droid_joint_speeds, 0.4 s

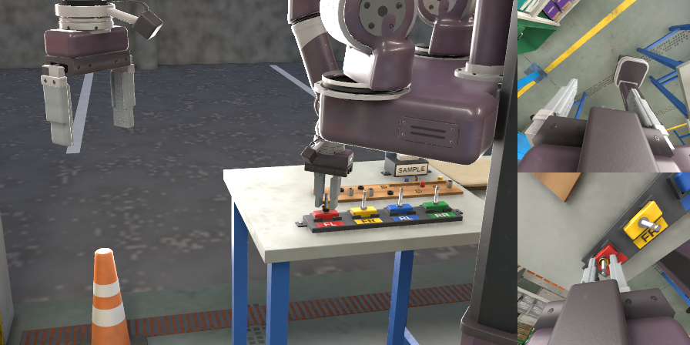R joints 1 60 34 109 0 -23 81, 286 -193 52, 1 0 -100, -99 -14 -1, 24. L joints 43 14 21 106 0 39 -43, 323 433 357, 0 0 -100, 0 -100 0, 94. Torso joints 941. Base. Camera -262 970 562, 50 -80 -33, -85 -53 1

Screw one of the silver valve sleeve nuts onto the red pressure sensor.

[0.44, -0.36, -0.06, 0.26, -0.01, 0.18, -1.13, 0.75, 0.00, -0.01, 0.00, 0.00, 0.00, 0.00, 0.01, 0.00, -0.001, 0.000, 0.000, 0.000]
